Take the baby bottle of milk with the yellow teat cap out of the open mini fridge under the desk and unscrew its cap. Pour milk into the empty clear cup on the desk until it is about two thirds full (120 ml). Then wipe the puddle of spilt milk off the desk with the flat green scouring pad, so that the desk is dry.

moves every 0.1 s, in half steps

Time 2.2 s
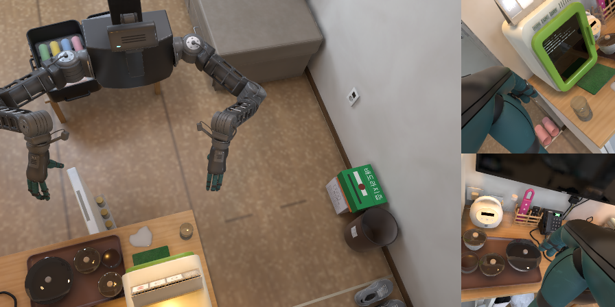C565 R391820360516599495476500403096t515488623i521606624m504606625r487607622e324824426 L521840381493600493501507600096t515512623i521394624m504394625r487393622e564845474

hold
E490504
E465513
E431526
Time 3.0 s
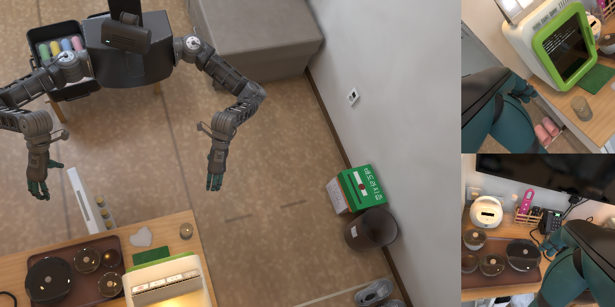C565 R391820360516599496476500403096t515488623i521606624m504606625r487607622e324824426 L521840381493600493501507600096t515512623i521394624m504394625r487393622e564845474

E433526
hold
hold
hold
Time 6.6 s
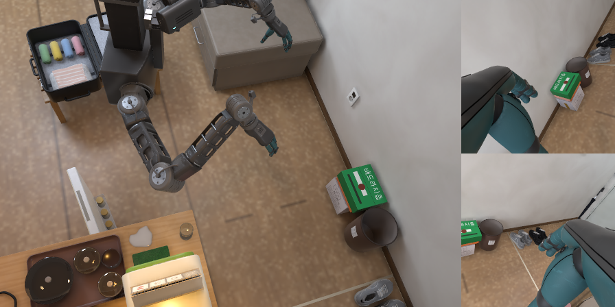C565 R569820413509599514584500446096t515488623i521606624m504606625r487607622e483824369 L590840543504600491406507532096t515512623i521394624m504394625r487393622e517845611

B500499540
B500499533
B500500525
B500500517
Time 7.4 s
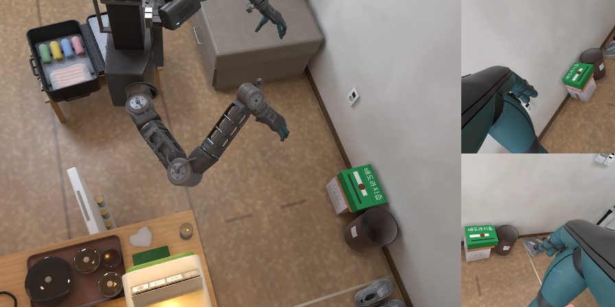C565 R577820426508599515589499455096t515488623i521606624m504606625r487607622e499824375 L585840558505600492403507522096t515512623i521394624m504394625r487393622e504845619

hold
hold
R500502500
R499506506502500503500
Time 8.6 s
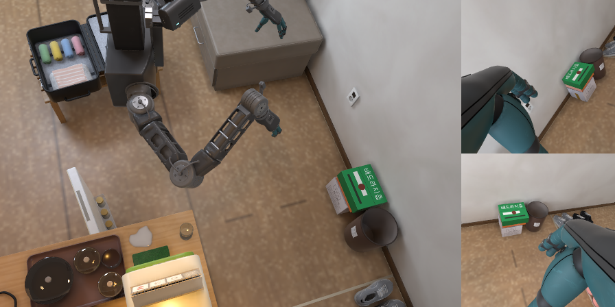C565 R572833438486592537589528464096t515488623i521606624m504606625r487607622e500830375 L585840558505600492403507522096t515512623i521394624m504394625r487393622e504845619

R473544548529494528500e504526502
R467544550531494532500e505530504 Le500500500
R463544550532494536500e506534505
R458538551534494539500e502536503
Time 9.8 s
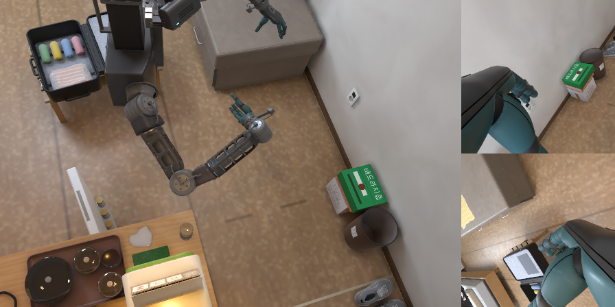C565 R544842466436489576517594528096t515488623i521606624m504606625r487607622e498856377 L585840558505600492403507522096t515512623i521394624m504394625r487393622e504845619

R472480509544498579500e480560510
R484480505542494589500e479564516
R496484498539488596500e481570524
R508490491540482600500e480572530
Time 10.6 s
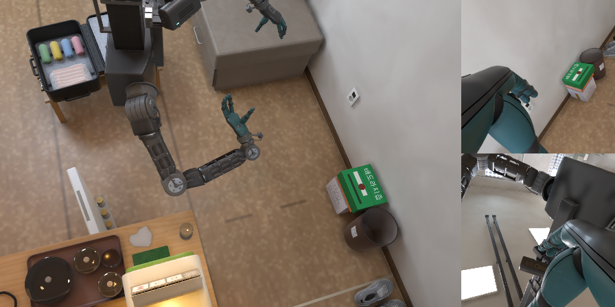C565 R552838457512406531415506552096t515488623i521606624m504606625r487607622e487884387 L585840558505600492403507522096t515512623i521394624m504394625r487393622e504845619

R553564440553462590500e449566538
R552584433556462585500e444562539
R549604428560464580500e439558538
R539626426565468574500
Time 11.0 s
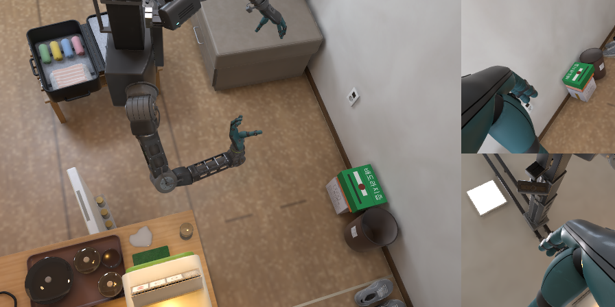C565 R564858442562422504422439516096t515488623i521606624m504606625r487607622e476896395 L585840558505600492403507522096t515512623i521394624m504394625r487393622e504845619

R526644425570470567500
R510658427574474562500
R494668429575480556500
R475678434576488551500
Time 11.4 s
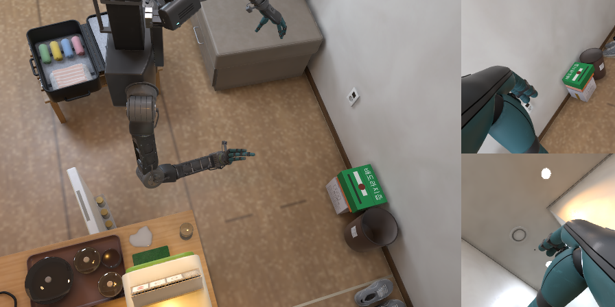C565 R566893425590459485456418464096t515488623i521606624m504606625r487607622e461905403 L585840558505600492403507522096t515512623i521394624m504394625r487393622e504845619

R457682440575494544500e428522537
R439682448574500539500e430514533
R422676453571506534500e430510533
R406670461568512531500e429506536
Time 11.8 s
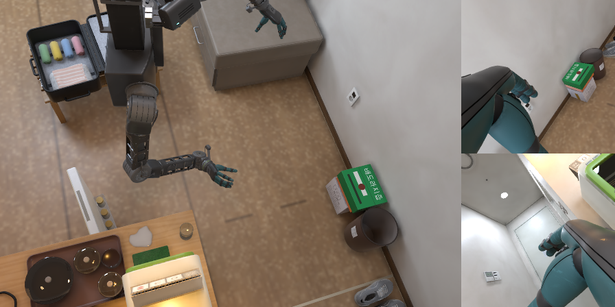C565 R553932414596495472475440424096t515488623i521606624m504606625r487607622e445908410 L585840558505600492403507522096t515512623i521394624m504394625r487393622e504845619

R394660469563518528500e432502533
R385648476558522524500e437500530
R378634481553524520500e440496527
R376618488547526520500e445494526
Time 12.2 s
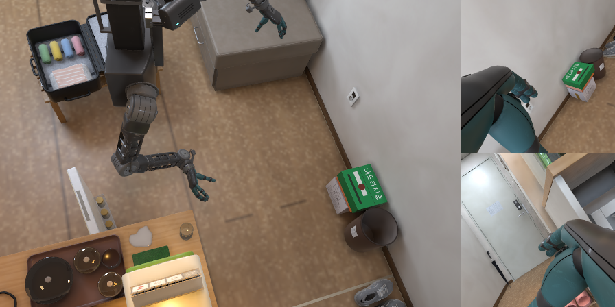C565 R527964409589523462469471410096t515488623i521606624m504606625r487607622e432908416 L585840558505600492403507522096t515512623i521394624m504394625r487393622e504845619

R375606494542528516500e449492526
R379592498536528515500e455492524
R386578501532526513500e458490521
R395564504527526512500e463490518
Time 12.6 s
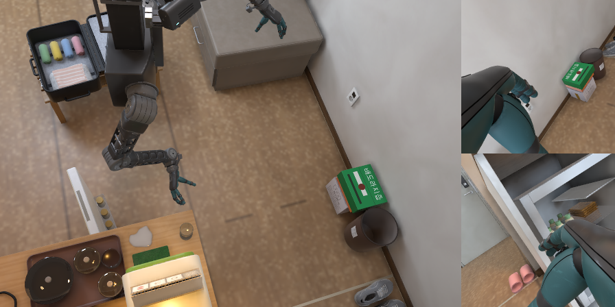C565 R502984409578542454453491412096t515488623i521606624m504606625r487607622e422906422 L585840558505600492403507522096t515512623i521394624m504394625r487393622e504845619

R405552506523524510500e469490516
R418542507519520508500e474490515
R432532506515516506500e478492511
R446524505509514506500e484494509
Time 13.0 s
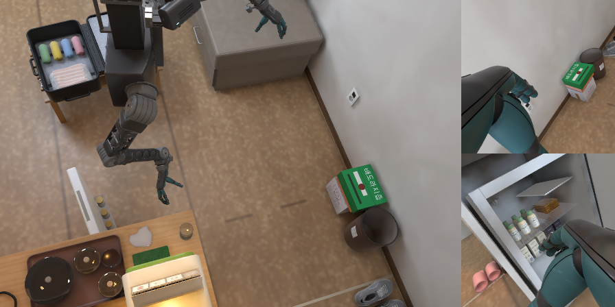C565 R485992410569552450442499419096t515488623i521606624m504606625r487607622e416904424 L585840558505600492403507522096t515512623i521394624m504394625r487393622e504845619

R464516505508510504500e489496506
R480510503504506502500e494498502
hold
R497500500
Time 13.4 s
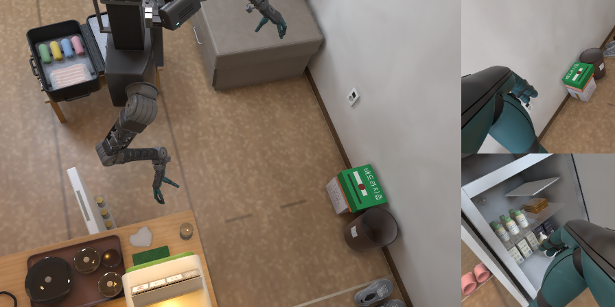C565 R481994411566554448439500421096t515488623i521606624m504606625r487607622e415904425 L585840558505600492403507522096t515512623i521394624m504394625r487393622e504845619

hold
hold
hold
R502504499 L500506500
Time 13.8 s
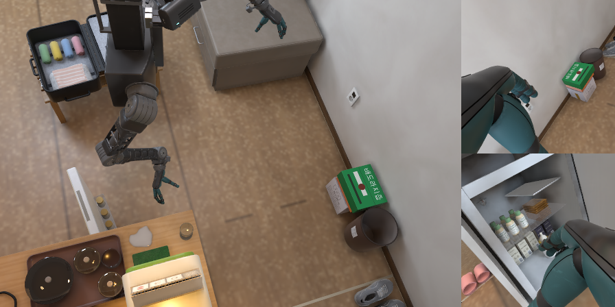C565 R480994411566554448439500421096t515488623i521606624m504606625r487607622e415904425 L585840558505600492403507522096t515512623i521394624m504394625r487393622e504845619

R502514499e500514500 L500514500e500514500
R500526500e499528498 L500526500e500528500
R500536500e497538500 L500536500e502538499
R500544500e501542502 L500544500e500544500
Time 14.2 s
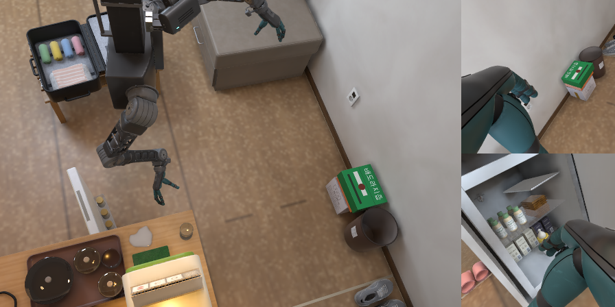C565 R481999410566554448439500421096t515488623i521606624m504606625r487607622e415909425 L585846558505600492403507522096t515512623i521394624m504394625r487393622e504850619

R500554500e506548505 L500554500e497548502
R500554500e505546504 L500554500e497548502
R500546500e501544502 L500548500e498544501
R500542500e500542500 L500542500e500542500
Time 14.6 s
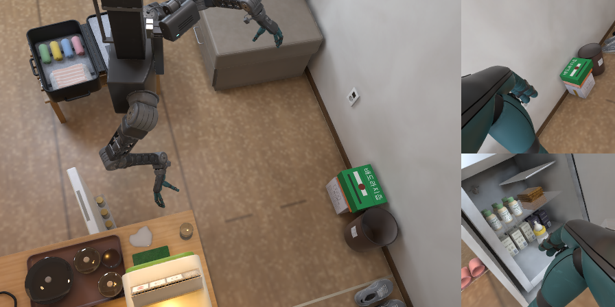C565 R481999411566554449439500421096t515488623i521606624m504606625r487607622e416919426 L585857558505600492403507522096t515512623i521394624m504394625r487393622e503860620

R500542500e500542500 L500542500e500542500
R500540500e499542498 L500540500e500542500
R500540500e499542498 L500542500e500542500
R500542500e500542500 L500542500e500544500
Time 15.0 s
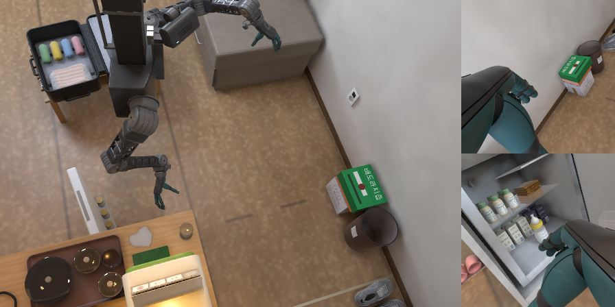C565 R481999411566554448439500421096t515488623i521606624m504606625r487607622e416928426 L585866558505600492403507522096t515512623i521394624m504394625r487393622e503869620

R500542500e500542500 L500542500e500542500
R500542500e500542500 L500540500e500542500
R500542500e499542498 L500540500e500542500
R500544500e500544500 L500544500e500544500
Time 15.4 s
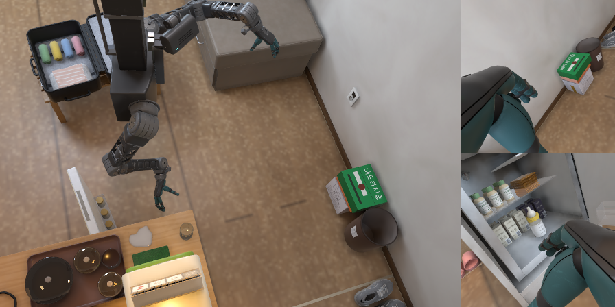C565 R481999411566554449439500421096t515488623i521606624m504606625r487607622e416937426 L585875558505600492403507522096t515512623i521394624m504394625r487393622e503878620

R500544500e500544500 L500546500e500544500
R500542500e498542501 L500544500e500544500
R500542500e497542500 L500542500e500542500
R500542500e499542498 L500542500e502542499
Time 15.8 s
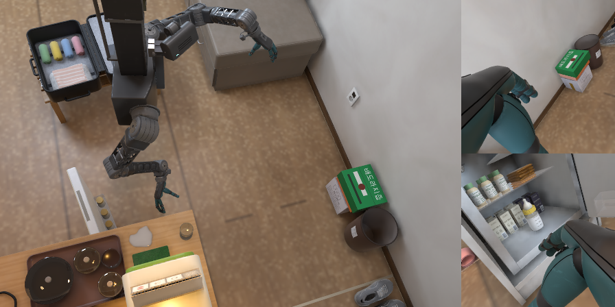C565 R481999411566554449439500421096t515488623i521606624m504606625r487607622e416946426 L585884558505600492403507522096t515512623i521394624m504394625r487393622e503887620

R500538500e498540497 L500538500e502540499
R500530500e494536495 L500530500e503536498
R500520500e494526495 L500518500e503524498
hold
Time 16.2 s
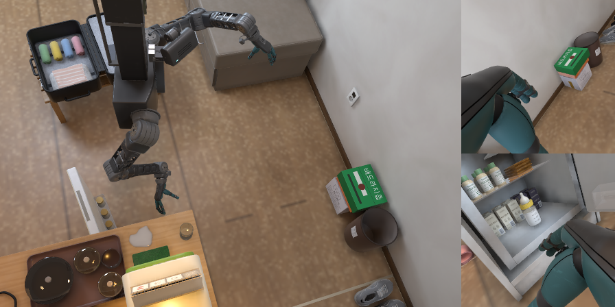C565 R481999411566554448439500421096t515488623i521606624m504606625r487607622e415953425 L585890558505600492403507522096t515512623i521394624m504394625r487393622e504895619

hold
hold
hold
hold
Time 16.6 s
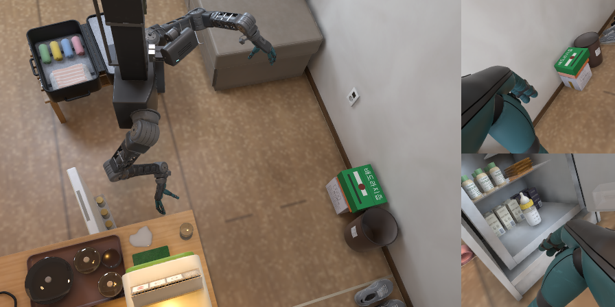C565 R481999411566554448439500421096t515488623i521606624m504606625r487607622e415953425 L585890558505600492403507522096t515512623i521394624m504394625r487393622e504895619

R496502488500502500500
R491504474501506502500t500501500i500499500r500499500
R482506449501510502500m500499500
R476508428501514502500t500502500i500499500m500498500r500499500
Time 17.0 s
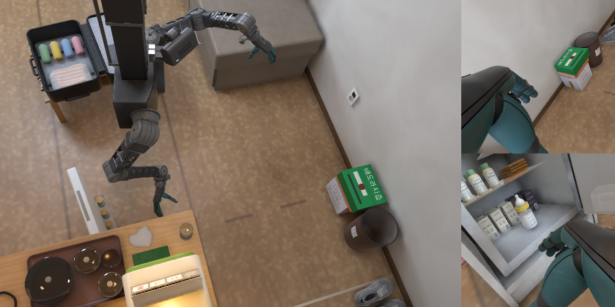C565 R478999403563555445435500424096t515489623i521604624m504606625r488606622e414953424 L585890558505600492403507522096t515512623i521394624m504394625r487393622e504895619

R472508413500516500500t500500501m500499500
R470510407500518500500m500499500r500499500e499490468
R469510406501518502500e502490466
R471510404501518502500t500501501i500499501m500499500r500499500e503490470
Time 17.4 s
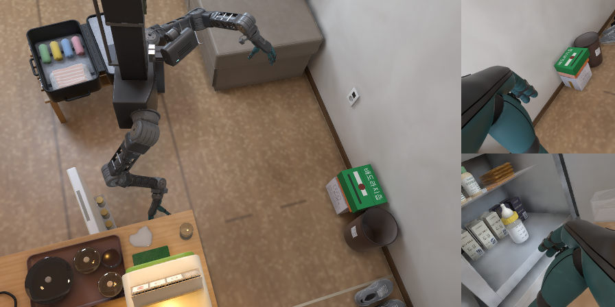C565 R471999383556555438426500433096t515489623i521604624m504605625r488605622e413951418 L585890558505600492403507522096t515512623i521394624m504394625r487393622e504895619

R469510406501518502500m500499500e504492475
R469510406501518502500t500502501m500498500r500499500e508494477
R469510406501518502500e510494477
R470510407501518502500t500502500i500499500m500499500r500499500e515496476
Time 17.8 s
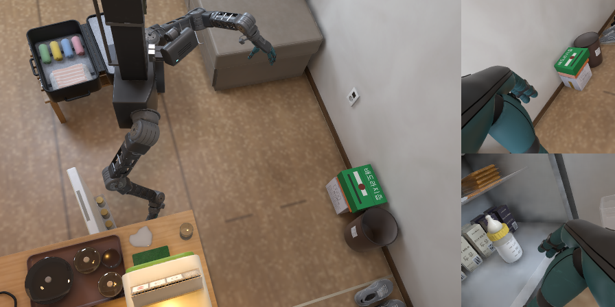C565 R464999363547556432418500443096t515491624i521603625m504603625r488604622e415949413 L585890558505600492403507522096t515512623i521394624m504394625r487393622e504895619

R470510407501518502500t499500500m500499500r500499500e518500477
R470510407503518500500t499500500i500499500m500499500r500499500e520500477
R470510410501518502500m500499500r500499500e523502478
R474510419501516502500t500501500e526504481
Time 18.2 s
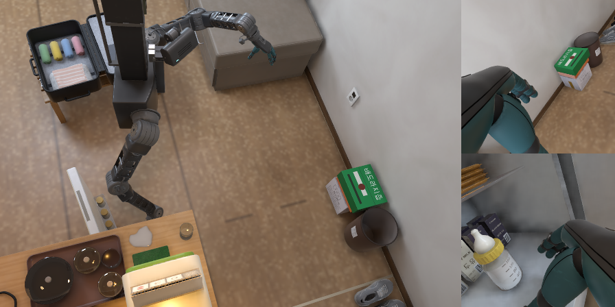C565 R457999344538557427411500454095t515492624i521602625m504602625r488602622e419949408 L585890558505600492403507522096t515512623i521394624m504394625r487393622e504895619

R483506440501512502500e522504486
R488504464e513504500
R494502485500504500500
R496502498500502500500
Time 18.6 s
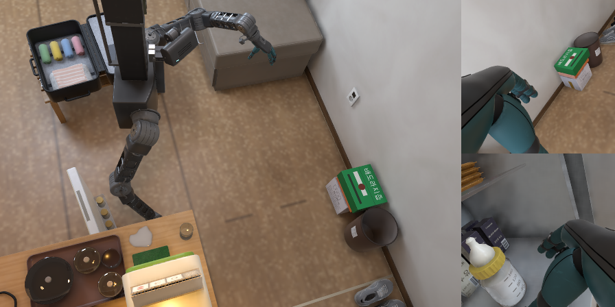C565 R455999337534557426409500458095t515492624i521602625m504602625r488602622e422950407 L585890558505600492403507522096t515512623i521394624m504394625r487393622e504895619

hold
hold
R503504490i500499500m500499500r500499500
R504508479t500502500i500498500r500497500
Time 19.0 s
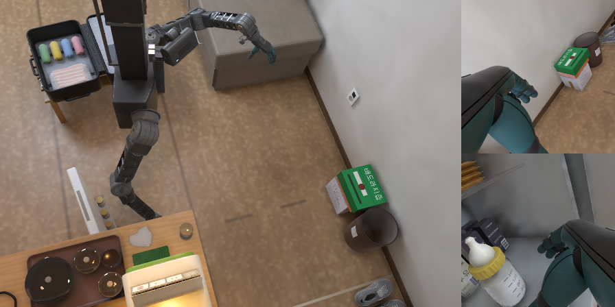C565 R455999336534558426409500458094t515492624i521601625m504601625r488602622e423951407 L585890558505600492403507522096t515512623i521394624m504394625r487393622e504895619

R508516461t500506501i500497501m500498500
R513522448t500504500i500496500m500495500r500496500
R517520442t500508502i500495501m500497501
R519516446t500503500i500498500m500496500r500496500
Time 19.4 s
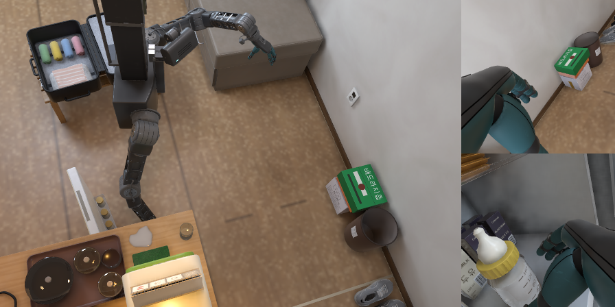C565 R457999325534557426409500458082t515499625i521596626m504598626r488597622e434954405 L585890558505600492403507522096t515512623i521394624m504394625r487393622e504895619

R518514451t500504500i500499500m500498500
R519510458t501513501i500494501m500496500r500497500
R514506469t500500499i500501500m500499500
R508502481t500510500i500494500m500495500
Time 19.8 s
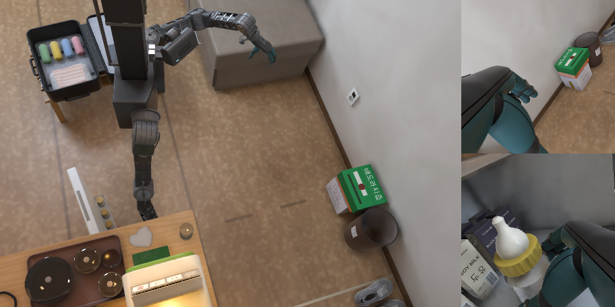C565 R461999317534557426409500458073t515506625i521594626m504594625r488594622e450955404 L585890558505600492403507522096t515512623i521394624m504394625r487393622e504895619

R503500490t500493499i500501499m500499500
Rt500503500i500499500m500497500
Rt500492499i500503499m500501500
Rt500501499i500498499m500495500r500495500
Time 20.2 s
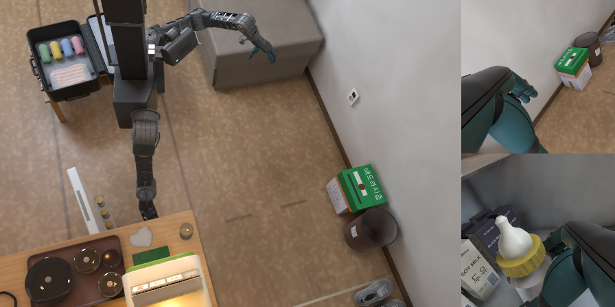C565 R461999316534558426409500458073t515504625i521592626m504592625r488594622e453955404 L585890558505600492403507522096t515512623i521394624m504394625r487393622e504895619

hold
Rt500504500i500495500m500495500r500495500
Rt500505500i500494500m500495500r500495500
Rt500505500i500494500m500495500r500495500
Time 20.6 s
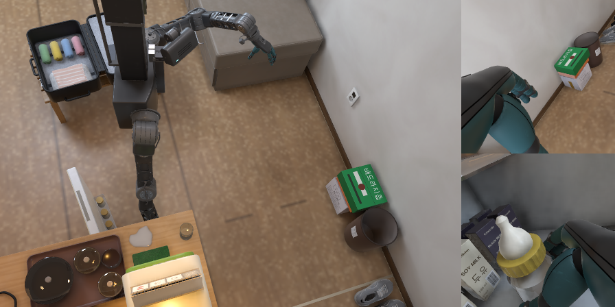C565 R461999316534558426409500458062t515509624i521586625m504585626r488587622e453955404 L585890558505600492403507522096t515512623i521394624m504394625r487393622e504895619

Rt500504500i500495500m500495500r500495500
Rt500504500i500494500m500495500r500495500
Rt500504500i500495500m500500499r500495500
Rt500499500i500495500r500495500
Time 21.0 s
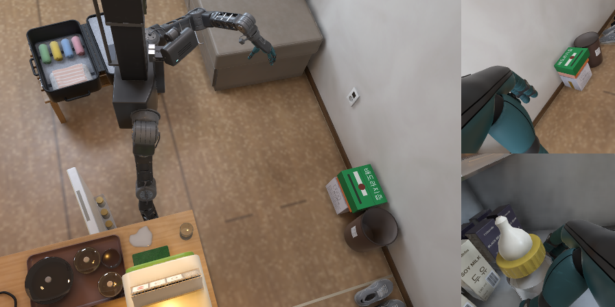C565 R461999316534558426409500458057t515511624i521581625m504583625r488580622e453955404 L585890558505600492403507522096t515512623i521394624m504394625r487393622e504895619

Rt500508500m500497500r500495500
Rt501524497i500488499m500492499
Rt503538491i500481497m500488498
Rt503540489i499478496m500488498r500494499
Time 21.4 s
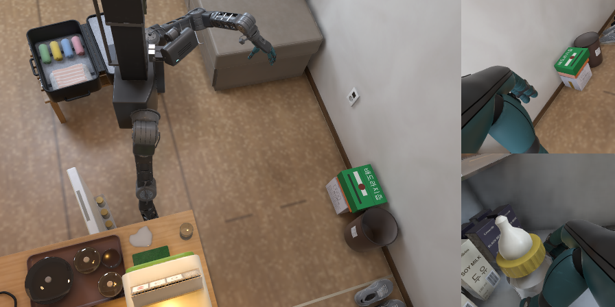C565 R461999316534558426409500458053t516513625i521580625m504582625r488578622e453955404 L585890558505600492403507522096t515512623i521394624m504394625r487393622e504895619

Rt503540488i499476495m500486497
Rt503540488m500485497
Rr500494499
Rt502540488
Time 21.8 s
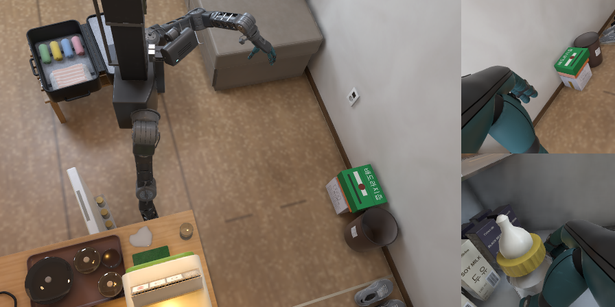C565 R461999316534558426409500458052t516514625i520580625m504581625r487577621e453955404 L585890558505600492403507522096t515512623i521394624m504394625r487393622e504895619

hold
R500496503
R499488508
R496476518
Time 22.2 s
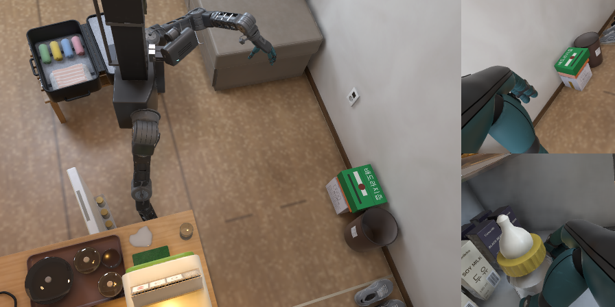C565 R461999318534558426409500458052t516514625i520580625m504581625r487576621e447955403 L586890558505600492403507522096t515512623i521394624m504394625r487393622e504895619

R494466532500498500500
R499468558500496500500
R505476584500496500500 L500502500
R512484603499494498500 L493510500500506500500
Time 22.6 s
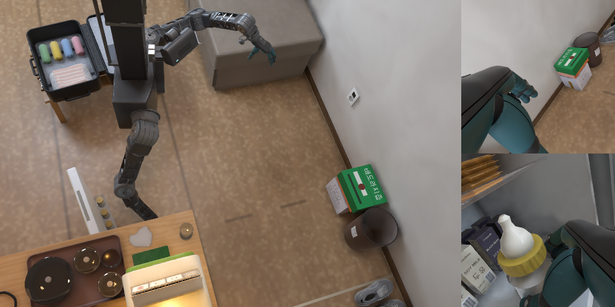C565 R461999331535558427410500457052t516514625i520580625m504581625r487576621e428952405 L585890558505600492403507523096t515512623i521394624m504394625r487393622e504895619

R514486609499492498500 L483520500502516499500
R518490607499490498500 L466540498503530500500
R523490600499490498500t501540488r501495499 L452556496503542500500
R533492598499486498500 L445568494504548502500
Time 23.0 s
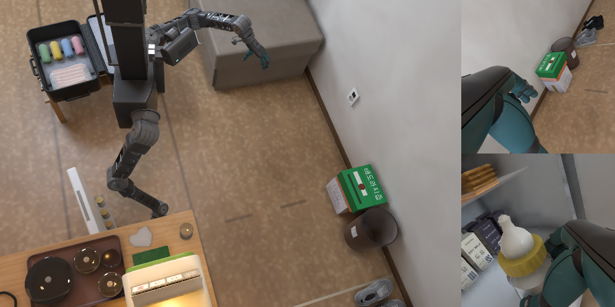C565 R466999354540558429413500451052t515514625i520580625m504581625r487576621e418952413 L577899557503600493411506546096t515512623i521394624m504394625r487393622e498900624

R542494596500482500500 L444570495506550501500
R549498596500478500500 L442570496504552499500
R552498593499478498500e500508520 L442570496503552500500
R551496592499478498500e505508516 L441570494504552502500
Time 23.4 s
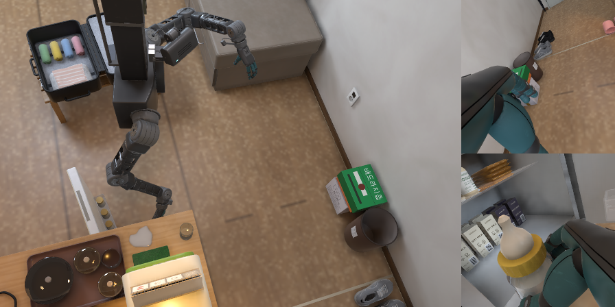C565 R477999374551557436421500438052t515514625i520580625m504581625r487576621e417953420 L565914557502600496434504575096t515512623i521394624m504394625r487393622e488906630

R551494592500476500500 L441568492504550502500
R553492590500472500500 L444566489503550500500
R554490589500470500500 L446566488503550500500
R556488588500468500500 L448562484503550500500
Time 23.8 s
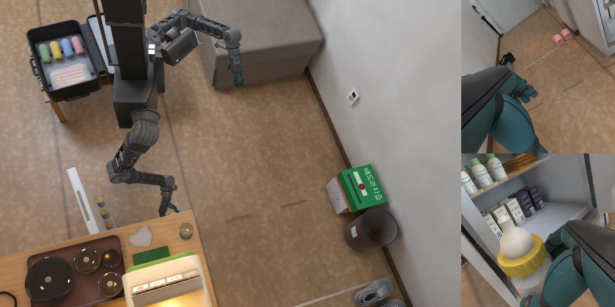C565 R489999394562558447435500424052t515514625i520580625m504581625r487576621e417954424 L553928555501600498466502594096t515512623i521394624m504394625r487393622e482911632

R558486587500466500500e510504503 L448560481503550500500
R558484584500464500500e509502496 L450558477501550502500
R558480581502462499500e507502492 L452556473501550502500
R557480582502460499500e507502492 L454552469501548502500
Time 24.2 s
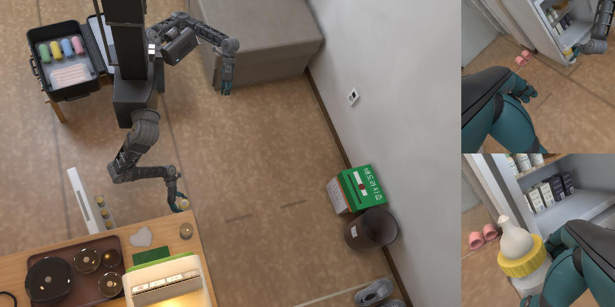C565 R502999412574558466458500409052t515514625i520580625m504581625r487576621e419955424 L542941550500600500502500600096t515512623i521394624m504394625r487393622e480916631

R554478582500458500500e509502488 L455550466501548502500
R551478582499458498500 L456546465500548500500
R544476579500458500500 L460546463500546500500
R536476581500456500500t500540488 L458546461500546500500
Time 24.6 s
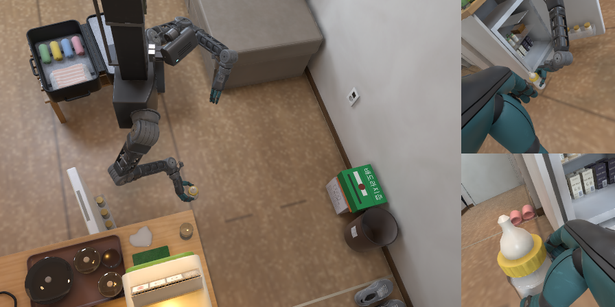C565 R513999430581558489487500401052t515514625i520580625m504581625r487576621e421955421 L533951543500600500536500593096t515512623i521394624m504394625r487393622e483921626

R527476580500454500500 L457546460500546500500
R518474577500452500500 L460544460500546500500
R510472577502452499500e504488459 L463542460500546500500t500499500i500501500r500501500
R503472578502452499500e506486455 L467540460500546500500m500501500
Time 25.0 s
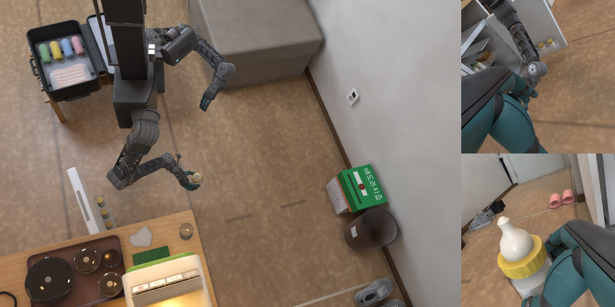C565 R516999448580557518522500402052t513514624i520580625m504581625r487576621e421954415 L524960535501600500565500576096t515511623i521395624m504394625r487394622e487927620

R498470577500450500500e508484457 L469538458498546501500t500498501i500501501m500502500r500502500
R492470576501450502500e508484457 L473534460498544501500t500500501r500501500
R492470576501448502500 L476532461500544500500t500499501i500502501m500502500r500502500
R492470576500448500500t503540488r501495500 L477530460500544500500
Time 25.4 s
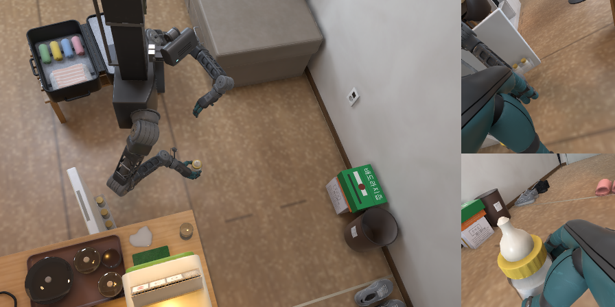C565 R515999466568558545556500417052t513514624i520580625m504581625r487576621e423951407 L518967526500600500587500550096t515510624i521397625m504396625r488396622e492931610

R493468578500450500500 L480528457500544500500t500497501r500502500
R493468578500450500500 L486526458500542500500t500494501i500501500m500501500r500502500e538498451
R496468578500448500500 L489524458500542500500t500497500i500502500m500504500r500503500e549480456
R497468580500448500500 L490522460500542500500t500494501i500502500m500503500e555466456
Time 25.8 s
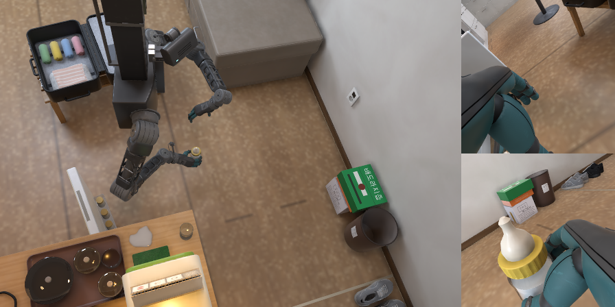C565 R513999483547559566582500443052t513514624i520580625m504581625r487577622e428949400 L515973517500600500598500520091t515505625i521399625m504399625r488399622e501931600

R497468580501450502500 L493520460500542500500t500487502i500507502m500505501r500503500e548472451
R496470575501452502500 L493518460500542500500t500498500i500502500m500501500e545472446
R497472570500454500500t504540488r501494499 L492520459498542501500t500494501i500504501m500502500r500504500e541476442
R498478554500466500500 L492520459498540501500t500505499i500500499m500503500e538470441
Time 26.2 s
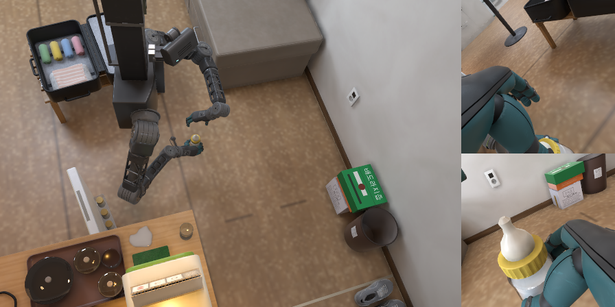C565 R511999500522559578596500473052t514514625i520580625m504581625r488576622e437949396 L513977508500600500599500489080t515498626i521404626m504402625r488403622e510925588

R501486534501478502500 L492518463500536500500t500499500m500502500e531476442
R500494517 L494514472500528500500t500489500i500505501m500504500e519486456
R501498504500496500500 L496510481500518500500t500501500i500499500m500501500
Lt500492500i500506500m500504500
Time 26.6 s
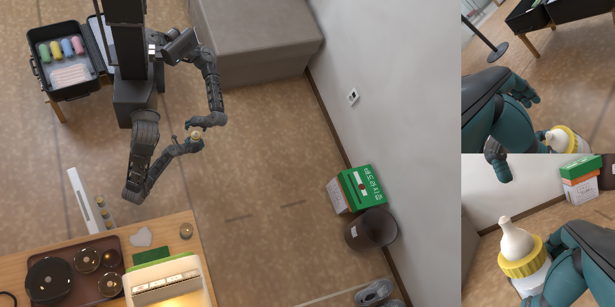C565 R511999503516559579598500480052t514514625i520580625m504581625r488576622e441950396 L512980503500600500596500471075t515495626i521406627m504405626r488404622e515922578

R500498500 Lt500504499i500497499m500501500
Lt500494500i500501501m500503500
Lt500509499i500497499m500498500
hold
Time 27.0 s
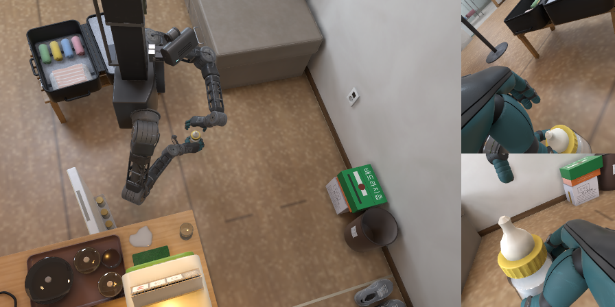C565 R511999503516559579598500480052t514514625i520580625m504581625r488576622e441950396 L512980503500600500596500471075t515496625i521406626m504406626r488404622e515922578

R500496500 L499496498
R500488500e500488500 L500488500e500490500
R500478500t505540488e500478500 L500480500e500478500
R502470499e500468500 L502472499e500470500
